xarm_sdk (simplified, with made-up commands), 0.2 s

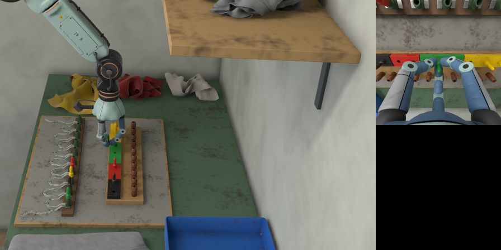R 548 -6 888, 0 0 -100, 51 86 0, 6, tips 0 -11 146, 10 7 146, -9 5 146. Base. Camera 556 -1575 1861, 13 86 -50, 99 -10 8
arm.set_servo_cartesian([548.2, -6.1, 888.1, -179.8, 0.2, 149.5])
arm.set_gripper_position(35)
arm.move_thumb(0.0, -10.6, 146.3)
arm.move_index(9.7, 6.9, 146.3)
arm.move_middle(-8.7, 5.5, 145.7)
base.move(0.0, 0.0, 0.0)

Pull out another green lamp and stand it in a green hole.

arm.set_servo_cartesian([569.9, 1.2, 879.1, -180.1, 0.5, 149.5])
arm.set_gripper_position(62)
arm.move_thumb(0.0, 8.4, 135.3)
arm.move_index(-13.3, -8.1, 129.3)
arm.move_middle(12.3, -6.5, 130.7)
